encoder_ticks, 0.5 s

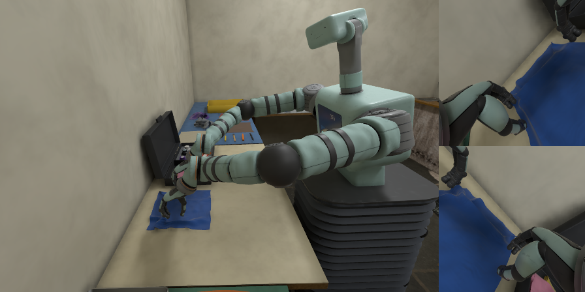R joints 89 29 -84 66 70 -67 89, 670 -45 47, 0 0 -100, 100 0 0, 33, tips 13 16 104, 17 62 105, 4 62 105. L joints 90 44 -91 76 71 -59 86, 670 139 47, 0 0 -100, -100 0 0, 34, tips 13 -16 104, 17 -62 105, 4 -62 106. Torso joints 186. Base. Camera 491 771 548, 2 -93 -38, -100 -1 -4
3065,2383,1097,2800,2845,1283,3058,33,13,16,104,17,62,105,4,62,105,3074,2547,1018,2910,2853,1382,3027,34,13,-16,104,17,-62,105,4,-62,106,186,0,0,2048

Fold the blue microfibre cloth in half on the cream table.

3059,2383,1088,2795,2828,1324,3023,34,13,17,104,17,62,105,4,62,106,3067,2540,1011,2908,2833,1404,3018,34,13,-16,104,17,-63,105,4,-62,105,186,0,0,2048
